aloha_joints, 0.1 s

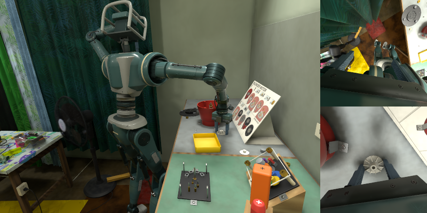R joints 80 80 -118 100 -100 53 20, 344 -450 12, 0 0 -100, 7 -100 0, 55. L joints 6 131 41 114 -31 104 -133, 247 252 523, 0 0 -100, 0 -100 0, 110. Torso joints 470. Base. Camera -626 -987 541, 63 71 -30, 73 -68 -8
[0.104, 2.293, 0.718, 1.994, -0.536, 1.822, -2.327, 1.00, 1.389, 1.394, -2.054, 1.753, -1.750, 0.928, 0.357, 0.50, 0.470, 0.000, 0.000, 0.000]

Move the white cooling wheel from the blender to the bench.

[0.104, 2.293, 0.718, 1.994, -0.536, 1.821, -2.327, 1.00, 1.388, 1.394, -2.054, 1.753, -1.750, 0.928, 0.358, 0.60, 0.470, 0.000, 0.000, 0.000]
